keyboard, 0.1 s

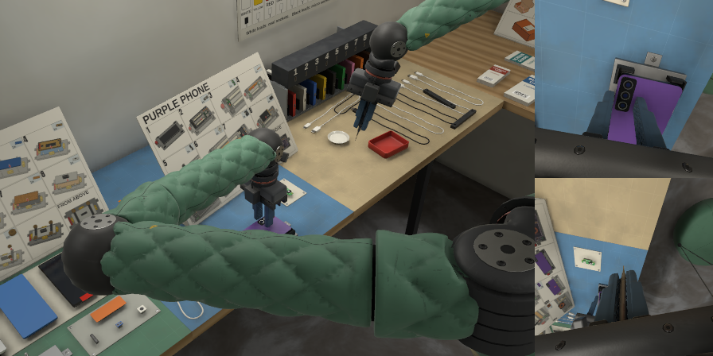R 224 781 1156, -22 97 -11, 90 16 -40, 9. L -11 952 1007, 0 100 0, 69 0 -72, 24. Base. Camera 994, 0 64 77, 100 0 0

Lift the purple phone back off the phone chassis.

R> x8 L> x3
